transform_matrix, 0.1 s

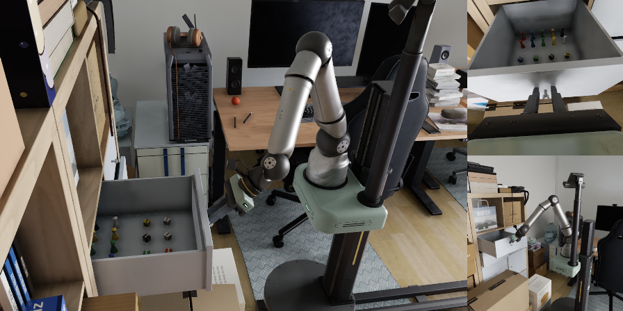R 503 297 1024, 74 1 -67, 0 -100 0, 23. Base. Camera 624 1148 1770, -17 -83 -54, -98 17 4
matrix: 0.671 0.005 0.741 0.503 0.001 -1.000 0.005 0.297 0.741 -0.002 -0.671 1.024; gripper: 0.023
base: 0.000 0.000 0.000

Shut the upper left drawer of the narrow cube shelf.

matrix: 0.668 0.005 0.744 0.505 0.003 -1.000 0.004 0.296 0.744 0.000 -0.668 1.024
